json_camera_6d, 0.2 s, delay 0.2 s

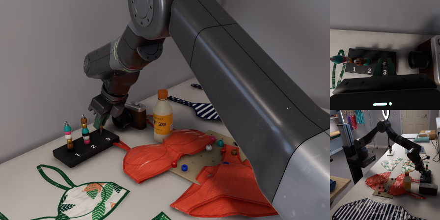R -200 40 950, -41 66 63, 53 -38 75, 13. Base. Camera 526, -1 -90 -45
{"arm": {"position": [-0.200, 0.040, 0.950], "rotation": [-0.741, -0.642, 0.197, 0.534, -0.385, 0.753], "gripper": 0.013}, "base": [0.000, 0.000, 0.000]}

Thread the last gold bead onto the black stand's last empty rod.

{"arm": {"position": [-0.199, 0.063, 0.961], "rotation": [-0.744, -0.640, 0.192, 0.527, -0.386, 0.757], "gripper": 0.023}, "base": [0.000, 0.000, 0.000]}
